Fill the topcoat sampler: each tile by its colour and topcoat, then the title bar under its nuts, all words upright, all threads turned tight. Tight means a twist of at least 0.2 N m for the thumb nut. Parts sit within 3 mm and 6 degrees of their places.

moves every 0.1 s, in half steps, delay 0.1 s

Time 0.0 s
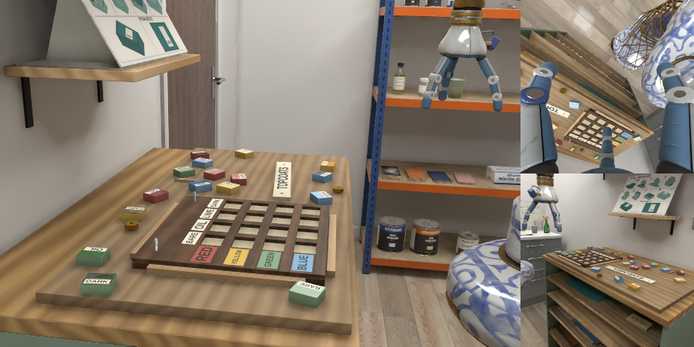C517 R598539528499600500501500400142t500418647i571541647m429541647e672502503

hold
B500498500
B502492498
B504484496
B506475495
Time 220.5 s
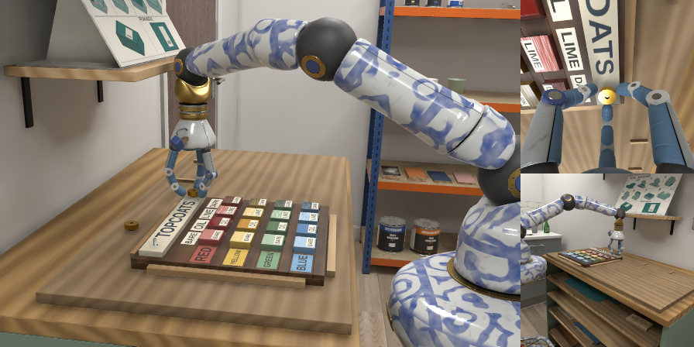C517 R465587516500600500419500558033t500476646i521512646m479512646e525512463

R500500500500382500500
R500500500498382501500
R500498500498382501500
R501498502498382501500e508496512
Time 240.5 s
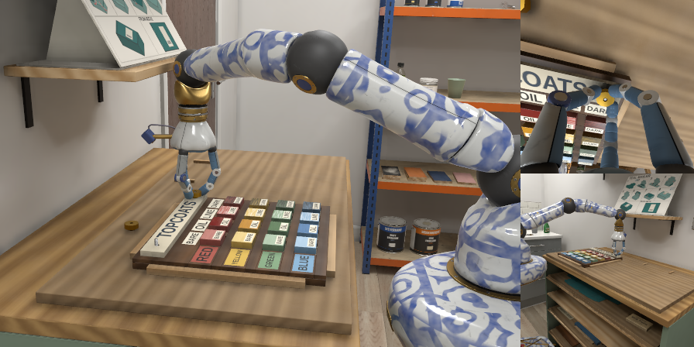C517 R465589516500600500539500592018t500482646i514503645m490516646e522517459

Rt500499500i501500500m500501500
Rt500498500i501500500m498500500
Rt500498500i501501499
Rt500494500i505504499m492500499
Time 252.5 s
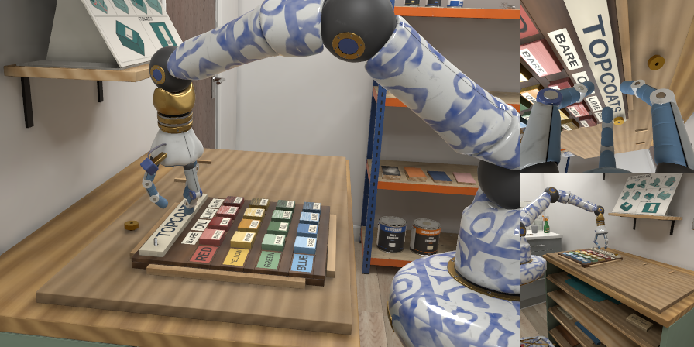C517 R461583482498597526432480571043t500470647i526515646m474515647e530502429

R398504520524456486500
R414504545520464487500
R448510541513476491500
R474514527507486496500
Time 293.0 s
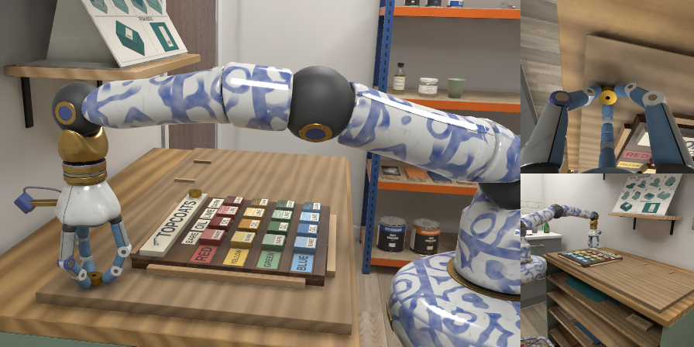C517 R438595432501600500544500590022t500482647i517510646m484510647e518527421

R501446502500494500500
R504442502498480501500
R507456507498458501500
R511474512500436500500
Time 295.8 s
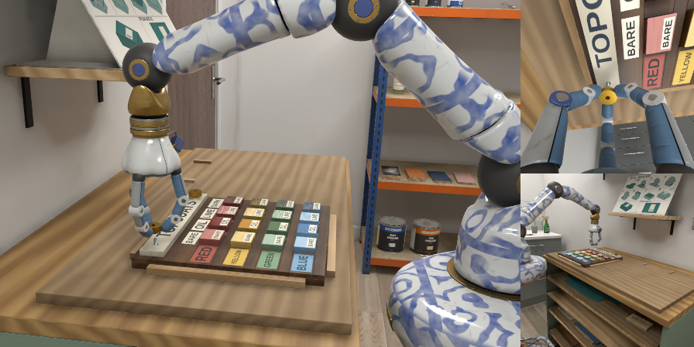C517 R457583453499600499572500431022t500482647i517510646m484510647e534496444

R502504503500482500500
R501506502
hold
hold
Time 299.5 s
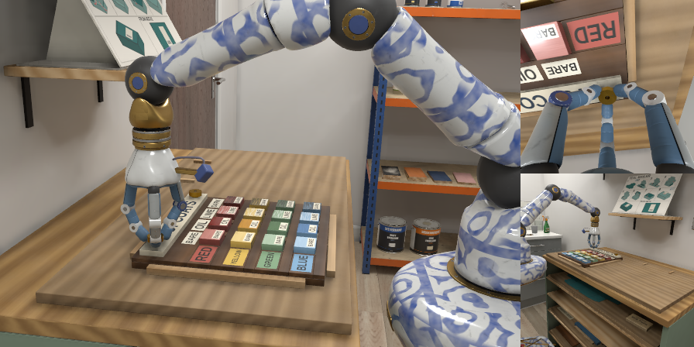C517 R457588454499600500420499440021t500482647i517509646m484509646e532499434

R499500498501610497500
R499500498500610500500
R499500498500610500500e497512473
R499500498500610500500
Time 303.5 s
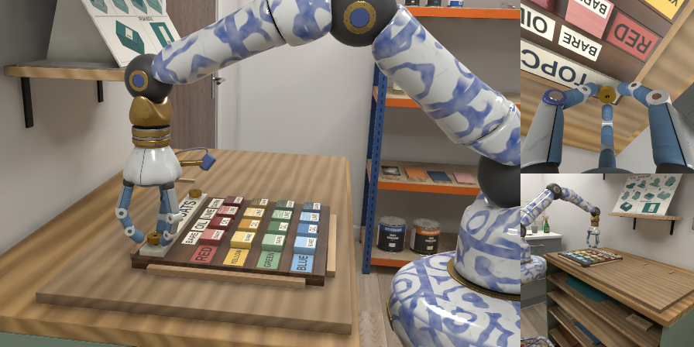C517 R457587454500600499491499400033t500476647i521513647m479512647e533497439

R503502501500382500500t500505500i495497500m505497500
R500502500500390500500t500504498i496498498m505497498
Rt500506496i493496496m509496495
R500500500500500500500t500506497i493495496m510496495
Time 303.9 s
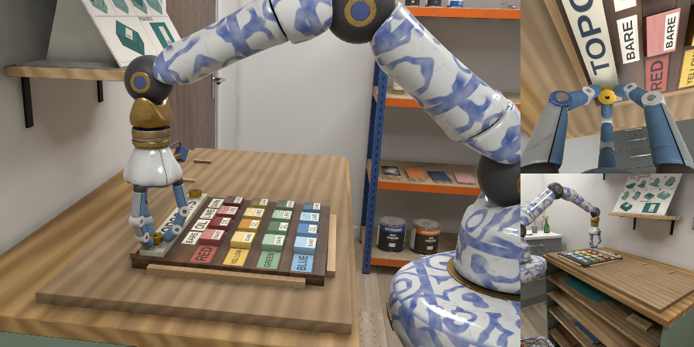C517 R457587454500600500570500429023t500481647i517510647m482509648e533497444

R502498499500558500500t500505498i495495497m508497496
R503498501500598500500t500504499m507498497
R501498502500616500500i494497497m506497497
R501498502502620499500t500506498i493497497m507496497e496506469
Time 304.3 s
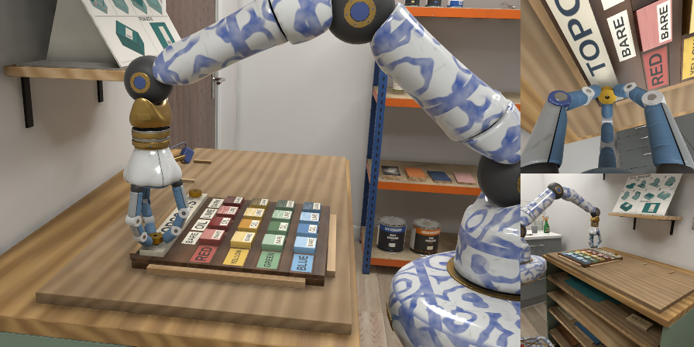C517 R457587454500600499543500410022t500481647i517509646m484509646e533497443

R502498499502620499500t500506497i492497496m508495496
R502498499502620499500t500506497i492496496
R502498499500620500500
R502498499500618500500
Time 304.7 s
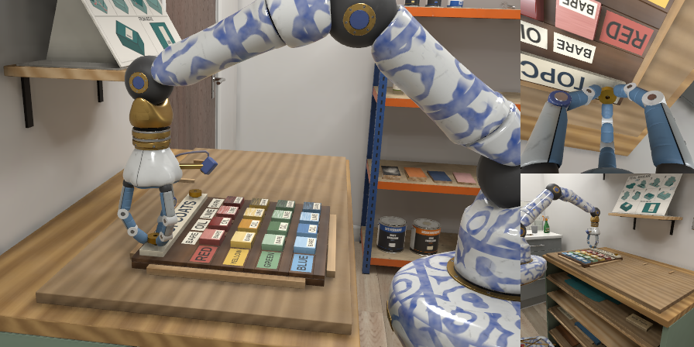C517 R457587454499600500457500410021t500482646i516509646m484509646e532498437

R502498499501618497500e495512470
R500498500501618497500
R499498498502620499500
R502498499500620500500
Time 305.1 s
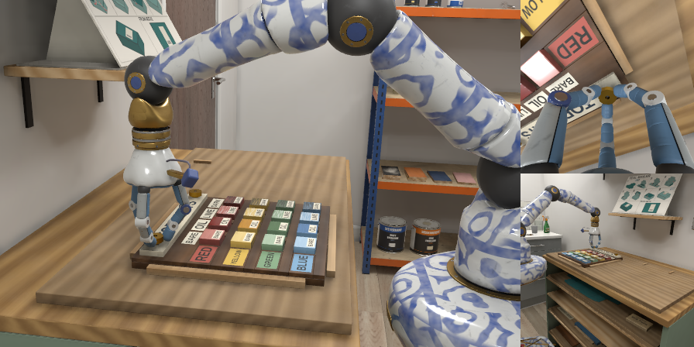C517 R457587454500600500403500476021t500482646i517509646m484509646e531500431

R500498500500618500500e496514472
R499498498502618499500
R499498498502618499500
R499498498500620500500
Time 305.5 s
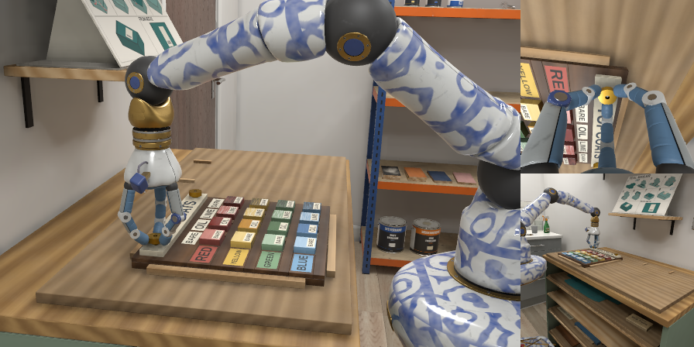C517 R457588454500600500421500561021t500482646i517509646m484509646e530503425

R500498500500620500500
R500498500502618499500e495520474
R500498500502618499500
R498496501500620500500
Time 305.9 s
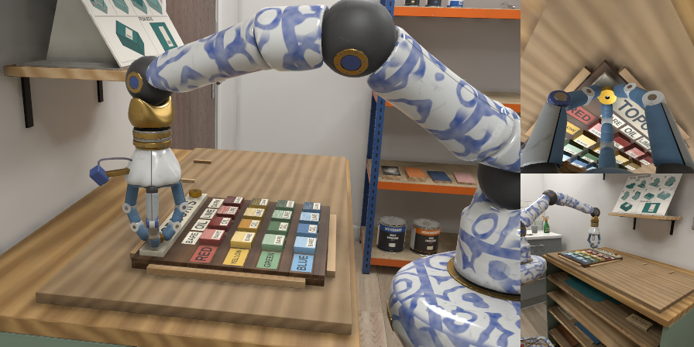C517 R458588454500600500497500600021t500482646i517509646m484509646e529507420

R500496500500620500500e493522478
R500498500502610499500i492497497
R500498500502570499500
R498498501500526500500
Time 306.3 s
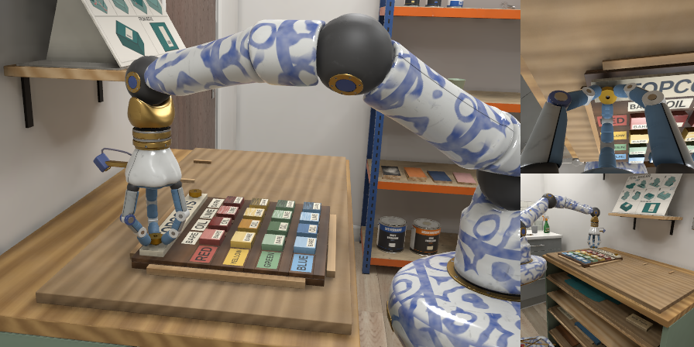C517 R457587454500600500574500567022t500482646i517509646m484510646e528511416

Rt500504499i492497497
R501498502t500503499i493498497m507496497
Rt500504499i492497497m508495496
R501498502500498500500t500503498i494497497m506496497
R500498500500490500500t500501499i498499499m502499499
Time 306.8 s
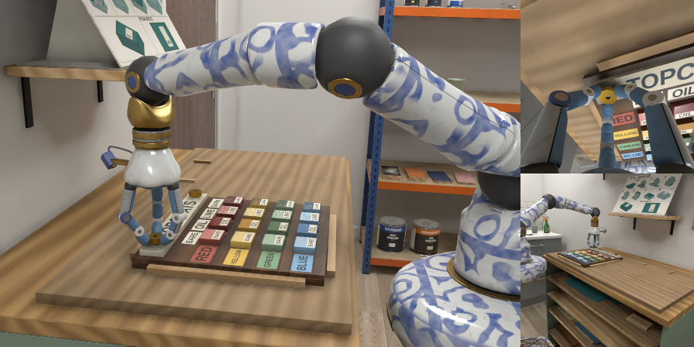C517 R457587454499600500582501558022t500482646i517510646m484510646e528512415

R498498501500474500500t500499500i501500500m500501500
R498496501500438500500t500499500i501501500m499501500
R500496500498402501500t500498500i502501500m499501500
R500498500498384501500t500497500i502501500m499501500e507482517
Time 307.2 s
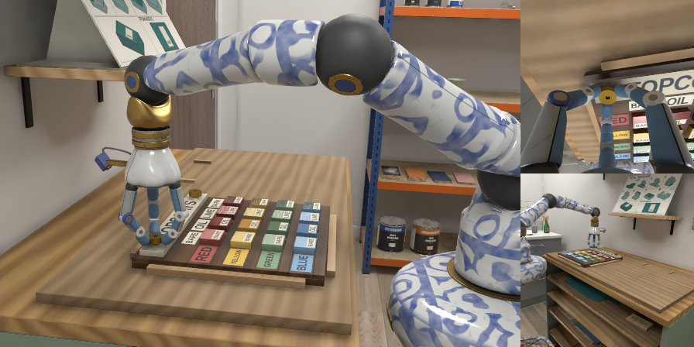C517 R457587454500600500566500575025t500481646i517511646m482510647e528510417

R500500500498382501500t500496500i503502500m497502500
R500500500498382501500i502501500
R503498501499380503500
R502498499499380503500t500499500i501500500e507482517
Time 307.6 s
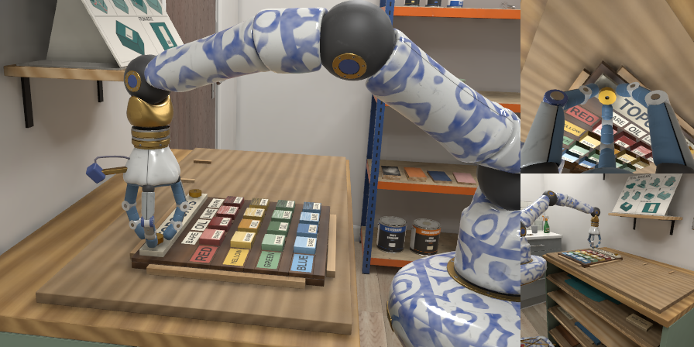C517 R457587454500600499485501599031t500477646i520512646m480512647e529506421

R500500500500382500500t500499500i501500500
R500502500500382500500
R500500500498380501500i501500500
R500498500498380501500
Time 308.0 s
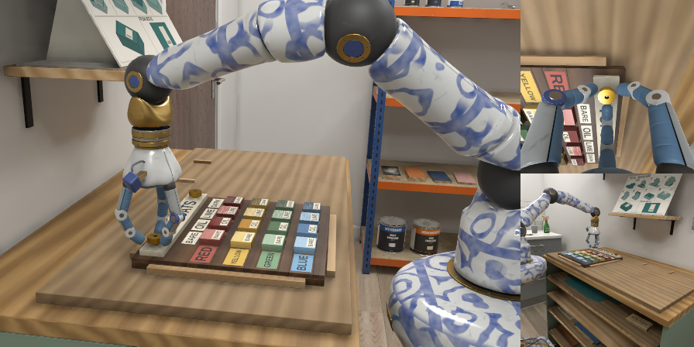C517 R457587454500600500413500550033t500476646i521512646m479512647e530503426

R500500500500382500500
R500500500500382500500e505490518
R500498500498382501500
R500500500498382501500
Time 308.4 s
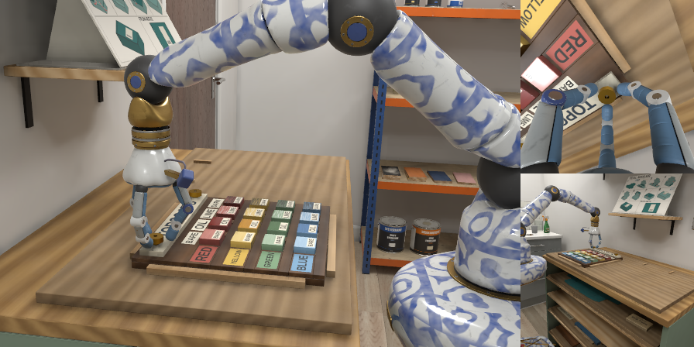C517 R457587454500600500407500464033t500476646i521512646m479512647e531500432

R501500502498380501500
R502500499498380501500
R500500500498382501500t500502500i498499500m503498500e504496521
R500500500499382503500t500504500i496498500m505497500
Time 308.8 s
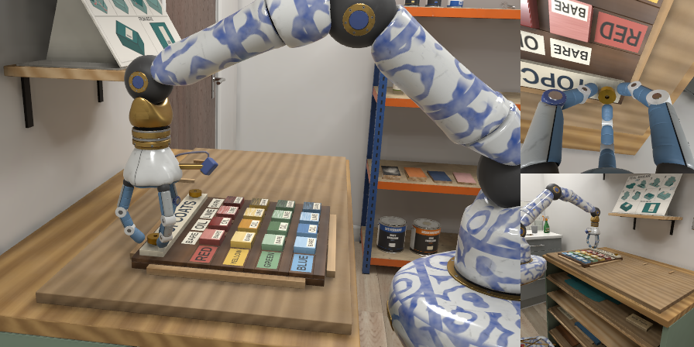C517 R457587454500600499470499405033t500476646i522512646m479512647e532498438

R500500500501382502500t500504500
R501500502500382500500t500504500i496498500m505497499
R500502500498390501500t500504500i496498500
R500502500498440501500t500502499i497498499m505498498
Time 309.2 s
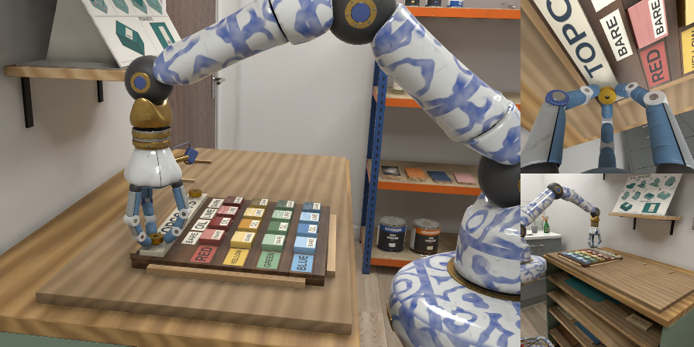C517 R457587454500600500554500416025t500479646i518511647m483510647e533497443

R501500502500500500500t500505498i493495496m509496496
R500500500502558499500t500504498
R500500500502600499500t500503498i496496497m507496496e497502471
R501498502500616500500m506496497
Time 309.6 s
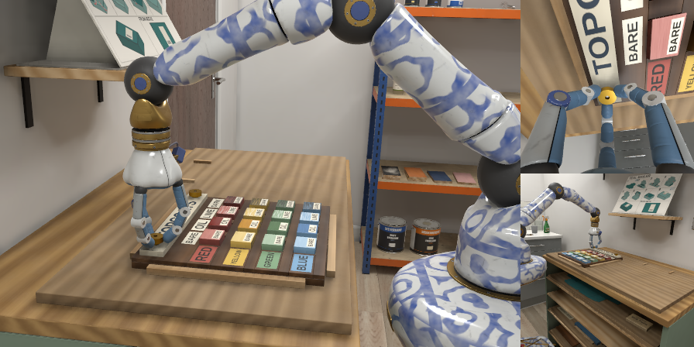C517 R457588454500600500561500421022t500481646i517509646m484509647e533497444

R501498502500618500500t500504498i494498497m506495497
R501498502502620499500t500505498i493498497m507494497
R503498501501620497500i492497497m508494496e496510469
R502498499502620499500
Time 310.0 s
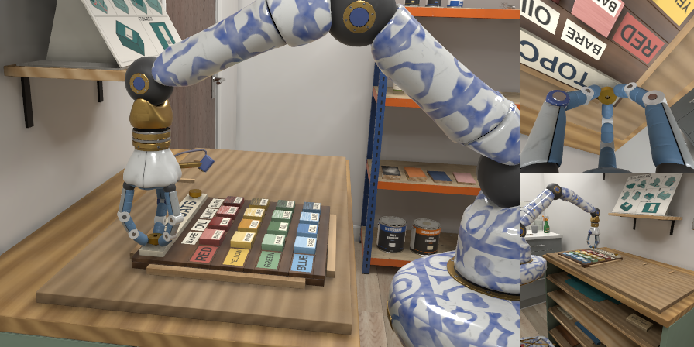C517 R457588454499600500478500402022t500481646i517509646m484509646e532498438

R502498499502620499500m508494496
R502498499500618500500t500505498i493497497
R502498499500618500500
R502498499499618498500m508494496e493512471
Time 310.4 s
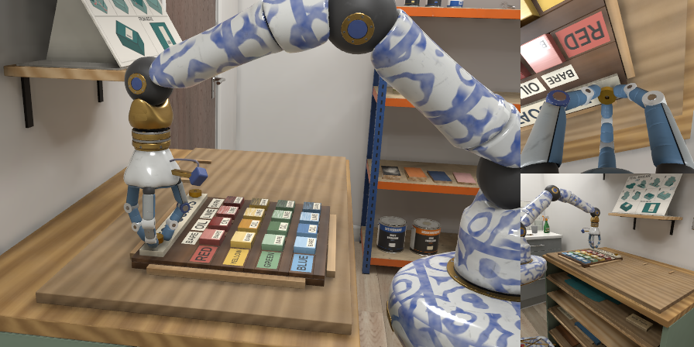C517 R457588454499600500410499456022t500481646i516509646m484509646e532500432

R502498499499620498500
R500498500502620499500
R502498499502618499500
R501498497500618500500
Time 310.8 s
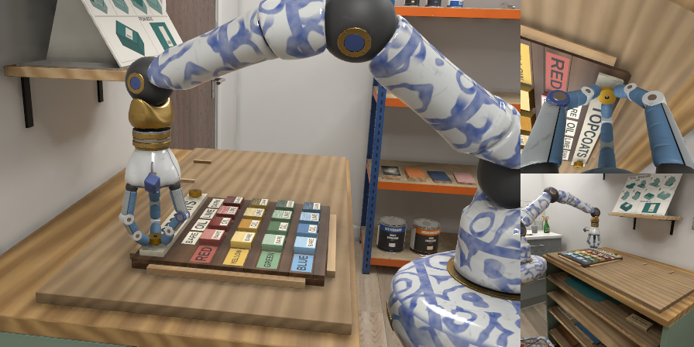C517 R457588454500600500409500542022t500481646i516510646m484508646e530502426

R499498498500620500500e495520474
R499496498499620498500
R499496498502618499500
R499498498502618499500m509493495
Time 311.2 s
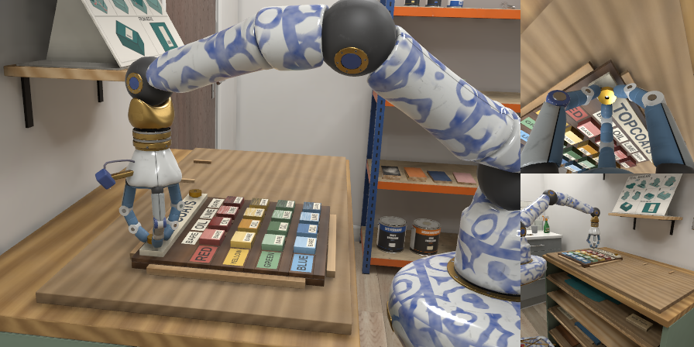C517 R457588454500600499476501597022t500481646i516510646m483509647e529506421

R499498498500618500500e493522476
R499498498500618500500
R499498498502612499500
R499496498500570500500
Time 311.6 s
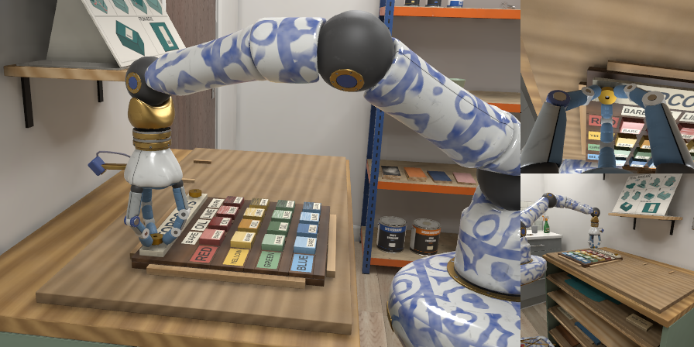C517 R457588454500600500560501580022t500481646i516510646m483509647e528510416

R498498501500524500500m509492495
R498498501500504500500
Rm509494495
Ri493495496
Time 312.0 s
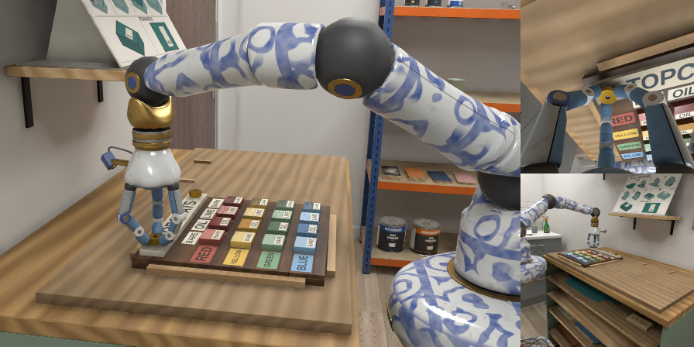C517 R457588454500600500582500557021t500482645i516510646m483507646e528512415

R500498500500496500500t500503499i495496498m507496497
R498498501500488500500t500501500i498499499m502499499
R498498501500474500500t500499500i500501500m499500500
R500498500498438501500t500499500i501501500m499501500
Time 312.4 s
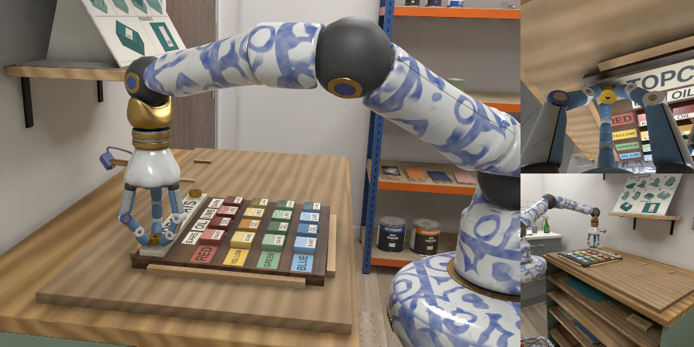C517 R457588454500600500578500562023t500482646i517511646m482507647e528512415

R500496500498400501500t500498500i502500500m499501500e504484514
R500498500499384503500t500497500i502500500m499502500
R500500500501380502500t500497500i503500500m498502500
R501498502500380500500t500498500i502501500
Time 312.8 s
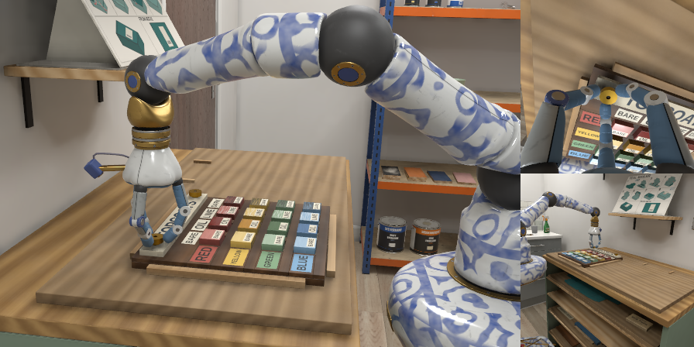C517 R457587454499600500518501598027t500479646i519512646m480508647e529508418

R501498502500382500500e504484521
R499500503498382501500t500499500m498502500
R500500500498382501500i501500500m499502500
R500498500498380501500t500498501m499502500
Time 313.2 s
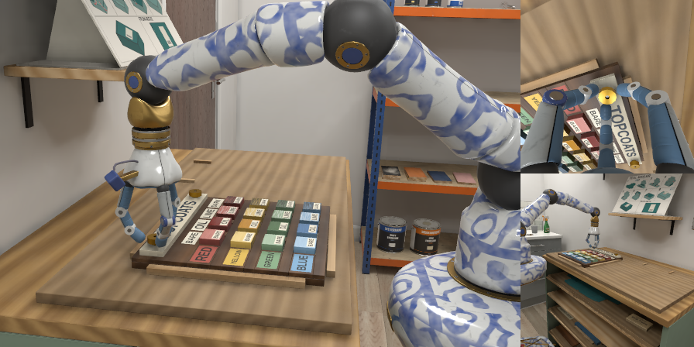C517 R457587454500600500435500576031t500477646i520513647m478510647e530504423

R502498499500380500500m500502500e504486521
R500500500498382501500i501500500
R500500500498382501500t500499500
R501498502498382501500
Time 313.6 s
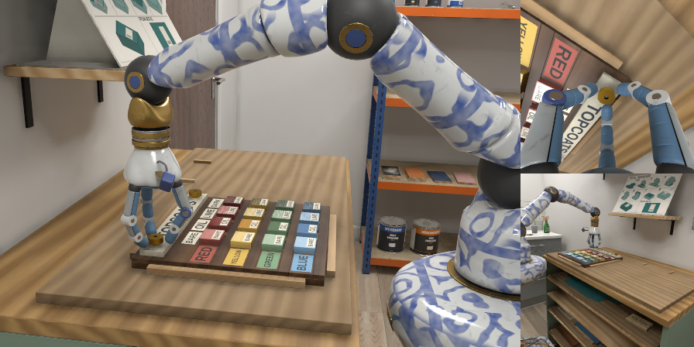C517 R457587454500600499400500497034t500476647i521513647m478512647e531501429

R500498500498382501500e504492521
R500500500501382502500
R500500500501380502500
R501500502498380501500
